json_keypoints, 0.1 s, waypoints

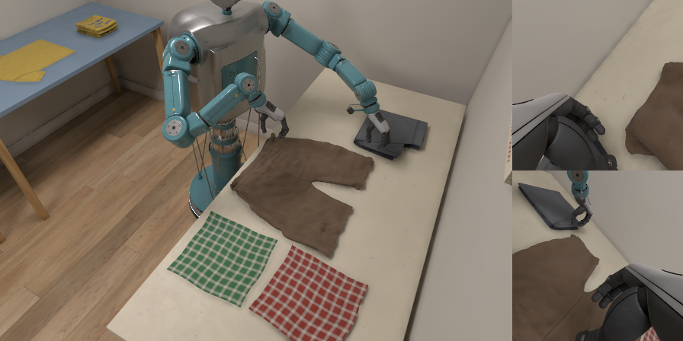R 429 -118 984, -4 -1 -100, 89 46 -4, 46, tips 15 16 124, 21 77 126, 4 78 125. L 673 247 856, 0 0 -100, -100 0 0, 31, tips 15 -24 124, 21 -70 125, 4 -70 125. Base. Camera 1136 -929 1852, -49 51 -71, 71 70 0
{"right": {"points": [433.4, -116.2, 1103.8, 399.2, -132.7, 985.2, 457.9, -102.4, 982.5], "thumb": [15.1, 16.1, 124.5], "index": [20.7, 77.0, 125.5], "middle": [3.9, 77.6, 125.0]}, "left": {"points": [673.1, 247.7, 976.4, 647.8, 247.4, 856.4, 698.9, 247.1, 856.5], "thumb": [15.0, -23.8, 124.3], "index": [21.1, -70.1, 125.1], "middle": [4.0, -69.9, 125.2]}, "base": [0.0, 0.0, 0.000]}

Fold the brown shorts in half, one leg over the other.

{"right": {"points": [411.8, -87.1, 1084.9, 381.6, -105.5, 965.4, 437.7, -69.4, 964.3], "thumb": [15.2, 15.4, 124.5], "index": [20.7, 77.2, 125.5], "middle": [3.9, 77.3, 124.9]}, "left": {"points": [675.5, 242.6, 973.4, 650.3, 240.9, 853.4, 701.3, 243.4, 853.5], "thumb": [15.2, -23.5, 125.1], "index": [21.1, -70.2, 125.1], "middle": [4.1, -70.8, 125.2]}, "base": [-0.1, -0.6, 0.000]}
